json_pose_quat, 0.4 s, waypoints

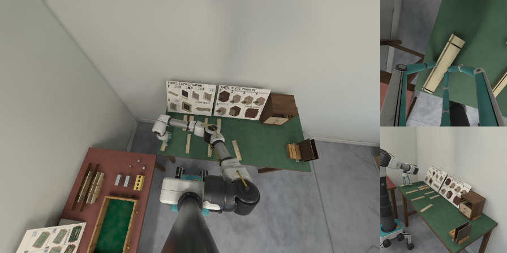R 373 256 21, 0 0 -100, -14 -99 0, 28, tips 0 -30 199, 9 13 196, -7 13 196. Base. Camera 36 6 1181, 39 5 -92, 12 -99 0
{"arm": {"position": [0.373, 0.256, 0.021], "rotation": [0.002, 0.998, -0.070, 0.001], "gripper": 0.028, "thumb": [0.000, -0.030, 0.199], "index": [0.009, 0.013, 0.196], "middle": [-0.007, 0.013, 0.196]}, "base": [0.000, 0.000, 0.000]}

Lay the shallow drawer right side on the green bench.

{"arm": {"position": [0.373, 0.255, 0.051], "rotation": [0.003, 0.997, -0.071, 0.001], "gripper": 0.013, "thumb": [0.000, -0.009, 0.193], "index": [0.007, -0.002, 0.193], "middle": [-0.005, -0.004, 0.193]}}
